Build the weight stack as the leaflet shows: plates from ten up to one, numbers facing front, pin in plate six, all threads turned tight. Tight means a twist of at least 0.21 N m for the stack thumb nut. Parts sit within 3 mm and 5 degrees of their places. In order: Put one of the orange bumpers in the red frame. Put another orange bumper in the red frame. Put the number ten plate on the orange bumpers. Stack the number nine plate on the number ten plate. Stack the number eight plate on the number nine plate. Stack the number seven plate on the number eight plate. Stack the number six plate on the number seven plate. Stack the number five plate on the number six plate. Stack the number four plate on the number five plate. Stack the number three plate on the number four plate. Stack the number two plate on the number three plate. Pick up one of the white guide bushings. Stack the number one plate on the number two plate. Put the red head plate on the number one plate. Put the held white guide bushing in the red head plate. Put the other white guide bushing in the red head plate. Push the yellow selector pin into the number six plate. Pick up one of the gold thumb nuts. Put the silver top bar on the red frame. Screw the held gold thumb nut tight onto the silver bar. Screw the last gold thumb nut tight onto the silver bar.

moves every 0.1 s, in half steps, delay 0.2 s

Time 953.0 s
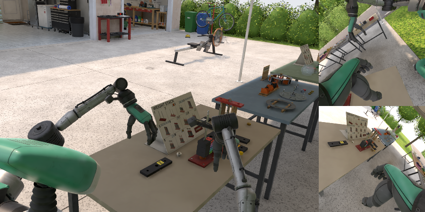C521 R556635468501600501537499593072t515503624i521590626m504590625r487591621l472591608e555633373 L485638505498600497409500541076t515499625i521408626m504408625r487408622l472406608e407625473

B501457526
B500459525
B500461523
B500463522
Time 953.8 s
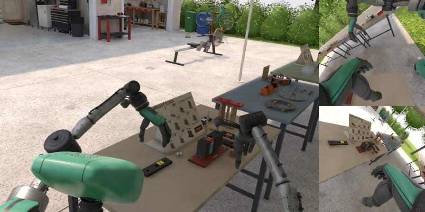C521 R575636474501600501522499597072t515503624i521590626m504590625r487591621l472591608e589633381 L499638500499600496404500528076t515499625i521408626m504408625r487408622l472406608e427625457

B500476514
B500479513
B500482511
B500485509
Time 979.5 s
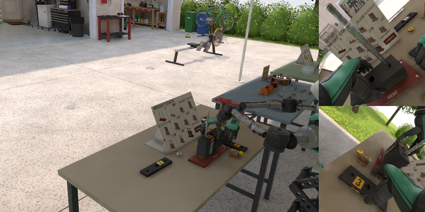C521 R626717661502600498441500419062t515511625i521588626m504589625r487590621l472591608e719665694 L584693629500600499572499430072t515497625i521410626m504409626r487409622l472409609e634646535

hold
hold
hold
R500500500
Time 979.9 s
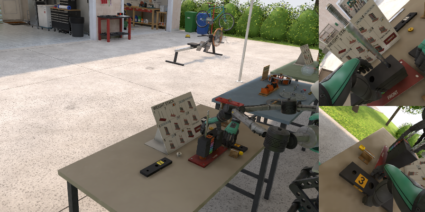C521 R626722661502600498441500419069t515505624i521589626m504589625r487590621l472591608e719666693 L584693629500600499572499430072t515497625i521410625m504409626r487409622l472409609e634646535

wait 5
R500500500
hold
hold
hold
R500500500t500505500i500496500m500495500r500495500l500493501
R500502502
Rt500505500i500496500m500495500r500495500l500494500
R500502502t500504500i500496500m500495500r500495500l500496500
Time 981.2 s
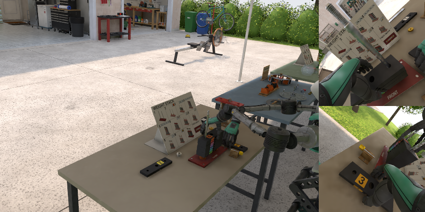C521 R626723661502600498441500419065t515507624i521587626m504587625r487587621l473587609e719667693 L584693629500600499572499430072t515497625i521410626m504409626r487409622l472409609e634646535

R500502500t500504500i500496500m500495500r500495500l500496500
Rt500504500i500496500m500495500r500495500l500495500
Rt500499500i500495500m500495500r500495500l500495500
Ri500495500m500495500r500495500l500495500
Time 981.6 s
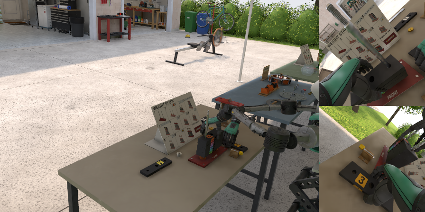C521 R625723661501600498441499419056t515511624i521582626m504582625r487581621l473581609e719667693 L584693629500600499572499430072t515497625i521410626m504409626r487409622l472409609e634646535

Ri501500500m500495500r500495500l500495500
Rt500502500i500499500m500501500l500499500
Rt501517498i500493499m500498499r500499500
Rt502532494i499484497m500494498r500497499
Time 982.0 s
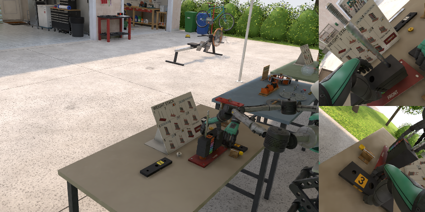C521 R625723661501600498441499419055t515509624i521580626m504578625r487576622l473575609e719667693 L584693629500600499572499430072t515497625i521410626m504409626r487409622l472409609e634646535

Rt503540490i499479496m500490498r500495499
hold
Rt503539489i500477495m501487498l500498500
Rr501494499
hold
Rt502539489
hold
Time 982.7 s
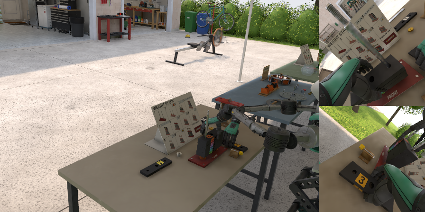C521 R625723661501600498441499419050t516514624i521579625m504578625r488577621l473574609e719667693 L584693629500600499572499430072t515497625i521410626m504409626r487409622l472409609e634646535

R500498500
R500496500
R500490500
R502484500
R500480500
R500476500
R500474498
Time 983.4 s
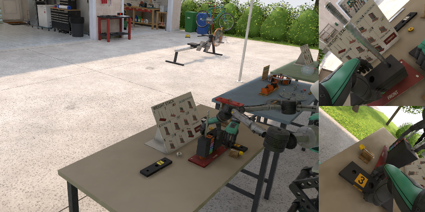C521 R626722662502600498441500419050t516513624i521579625m504578625r488577621l473574609e719667693 L583693629500600499572499430072t515497625i521410626m504409626r487409622l472409609e634646535

R502478498
R500476498
R500480500
R500484498
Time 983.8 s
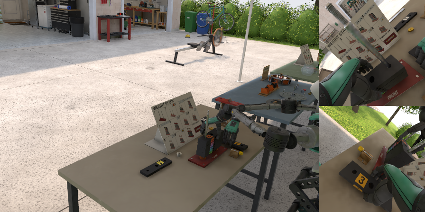C521 R625719662502600498441500419050t516513624i521579625m504578626r488576621l473574609e719665694 L583693629500600499572499430072t515497625i521410626m504409626r487409622l472409609e634646535

R502490498
hold
hold
hold
hold
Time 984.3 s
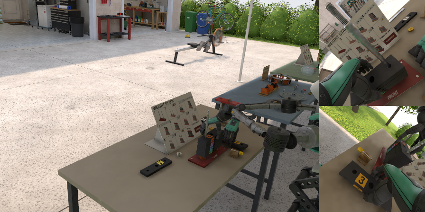C521 R625718661502600498441500419050t516513624i521579625m504578626r488576621l473574609e719665694 L583693629500600499572499430072t515497625i521410626m504409626r487409622l472409609e634646535

hold
hold
R504490498
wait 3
R508484505500502500500 L502482498
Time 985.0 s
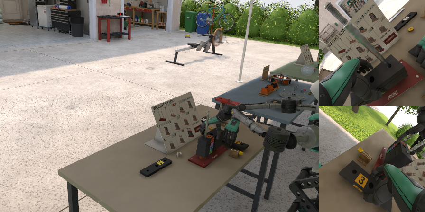C521 R626718661502600498441500419050t516513624i521579625m504578626r488576621l473574609e719665694 L583693629500600499572499430072t515497625i521410626m504409626r487409622l472409609e634646535

R513474509500504500500 L502460498
R521466518502506500500 L506428496
R525466518500508500500 L512404495
R529468520500510500500 L517384489500498500500
R529468520500512500500e534482534 L519372485
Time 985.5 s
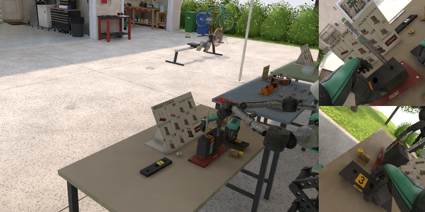C521 R628715663502600498439500421050t516513624i521579625m504578626r488576621l473574609e722663697 L584686629500600499572499430072t515497625i521410626m504409626r487409622l472409609e634645535

R529468522500512500500e534480532 L523368482500498500500e506462504
R529470522500510500500t501539488m500488496e532482530 L528370478500498500500
R529470522500510500500e532484526 L530380476500496500500
R529470522500510500500e534484526 L530394478500496500500
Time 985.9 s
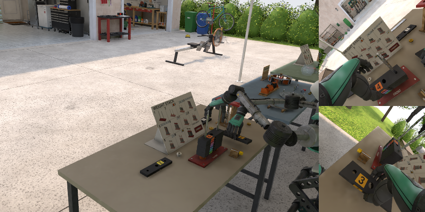C521 R634710668502600498433500426050t516513624i521579625m504578626r488576621l473574609e730660705 L587659626500600499573499431072t515497625i521410626m504409626r487409622l472409609e635637536

R529470522500510500500e534484524 L523418484
R531472520500510500500e534486523 L515448489
R529470522500512500500e535484521 L508474495
R529470522500512500500e533484518 L504490496
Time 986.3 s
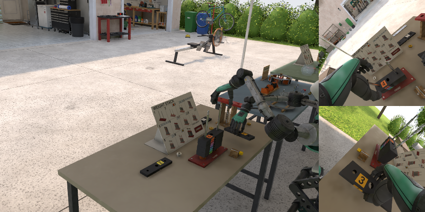C521 R639706672502600498428500430050t516514624i521579625m504578625r488577621l473574609e736658709 L592641623500600500574500433072t515497625i521410626m504409626r487409622l472409609e636633537

R531472522500510500500e535486519
R531468522500510500500e537484519
R538462531500514500500e545480521
R547458537500518500500e557478522
